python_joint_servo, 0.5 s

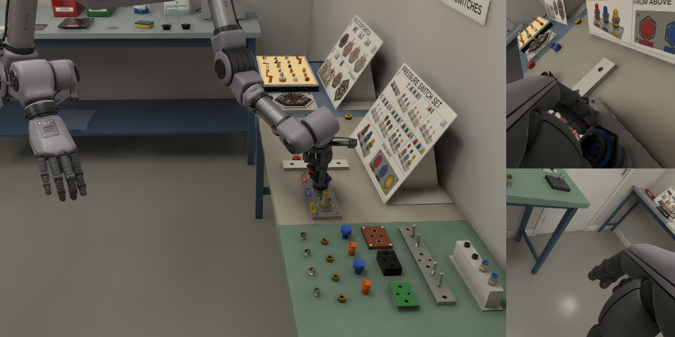R joints -22 12 135 6 -76 9, 350 -300 213, 0 0 -100, 100 0 0, 96, tips 15 -12 123, 26 105 124, 5 106 125, -16 106 122, -40 102 103. L joints 23 -2 55 -26 -107 139, 435 341 66, 0 0 -100, 75 -66 0, 55, tips 15 -11 125, 24 -81 125, 5 -81 125, -11 -40 66, -27 -38 59. Torso joints 694. Base. Camera 1361 -521 781, -72 49 -49, 56 83 1
right.servo_j([-0.376, 0.207, 2.356, 0.112, -1.326, 0.149])
right.gripper.move(0.096)
right.move_thumb(0.015, -0.012, 0.123)
right.move_index(0.026, 0.105, 0.124)
right.move_middle(0.005, 0.106, 0.125)
right.move_ring(-0.016, 0.106, 0.122)
right.move_little(-0.040, 0.102, 0.103)
left.servo_j([0.395, -0.036, 0.969, -0.448, -1.859, 2.425])
left.gripper.move(0.055)
left.move_thumb(0.015, -0.011, 0.125)
left.move_index(0.024, -0.081, 0.125)
left.move_middle(0.005, -0.081, 0.125)
left.move_ring(-0.011, -0.040, 0.066)
left.move_little(-0.027, -0.038, 0.059)
torso.move(0.694)
base.move(0.000, 0.000, 0.000)

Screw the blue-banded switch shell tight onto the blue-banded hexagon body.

left.servo_j([0.401, -0.035, 0.953, -0.442, -1.854, 2.436])
left.gripper.move(0.033)
left.move_thumb(0.015, -0.015, 0.125)
left.move_index(0.023, -0.077, 0.125)
left.move_middle(0.005, -0.076, 0.125)
